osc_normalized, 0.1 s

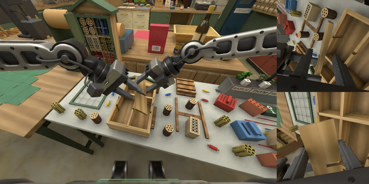R 390 -13 163, 1 71 -71, 0 -71 -71, 57. L 336 15 185, 0 -71 -71, 0 71 -71, 40. Base. Head 0 49. Camera 118 0 442, 66 0 -75, 0 -100 0

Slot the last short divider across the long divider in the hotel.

[0.000, 0.000, 0.000, 0.000, 0.000, 0.000, 0.15, 0.000, -0.023, -0.022, 0.000, 0.000, 0.000, 0.27, 0.000, 0.000, 0.000, 0.000, 0.000]
